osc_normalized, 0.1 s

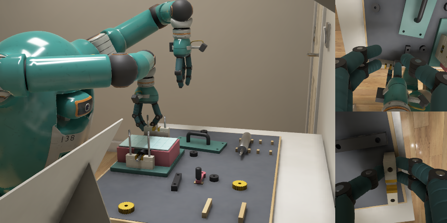R 240 271 848, 0 0 -100, -100 1 0, 10, tips 0 -15 145, 12 12 146, -12 12 146. L 362 305 1010, 0 1 -100, 14 -99 -1, 26, tips 0 22 145, 12 -21 147, -12 -21 147. Base. Camera 898 -932 1285, -42 87 -27, 90 43 -2

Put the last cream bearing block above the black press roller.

[0.000, 0.000, 0.087, 0.000, 0.000, 0.000, 1.00, 0.000, 0.000, 0.000, 0.000, 0.000, 0.000, 0.000, 0.000, 0.000, 0.050, -0.005, -0.031, 0.000, 0.000, -0.083, 0.29, 0.000, 0.006, 0.000, 0.000, -0.006, 0.000, 0.000, -0.006, 0.000, 0.000, 0.000, 0.000]
